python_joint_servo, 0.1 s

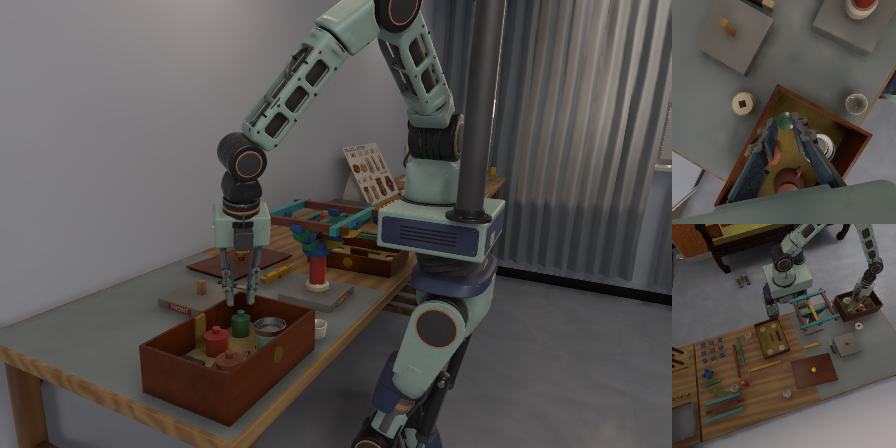R joints -87 44 -28 106 8 39 105, 289 384 911, 18 -18 -97, -73 -69 -1, 26. Torso joints 429. Base. Camera -245 1054 1273, 43 -87 -25, -89 -45 3
arm.servo_j([-1.510, 0.777, -0.495, 1.845, 0.145, 0.680, 1.824])
arm.gripper.move(0.026)
torso.move(0.429)
base.move(0.000, 0.000, 0.000)

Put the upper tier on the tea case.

arm.servo_j([-1.513, 0.672, -0.531, 1.864, 0.104, 0.751, 1.792])
